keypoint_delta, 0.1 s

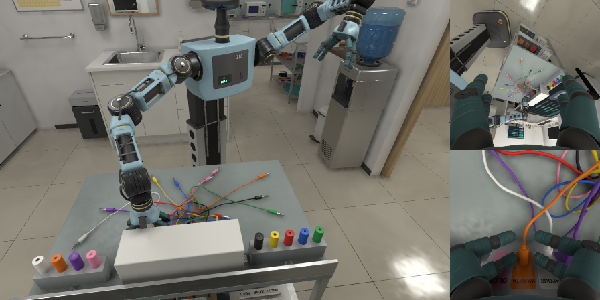R -243 684 506, 1 100 -4, 99 -1 15, 23, tips 19 -19 109, 19 20 109, -19 19 109, -19 -19 109. L 408 268 975, -33 91 -23, 58 0 -82, 112, tips 19 66 131, 19 -66 131, -19 -66 131, -19 66 131. Base. Camera 734, 0 57 82, 100 1 0

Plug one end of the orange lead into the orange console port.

R514474520506500493493500507t500500500i500498500m500502501r500501500 L500500501 B500500500
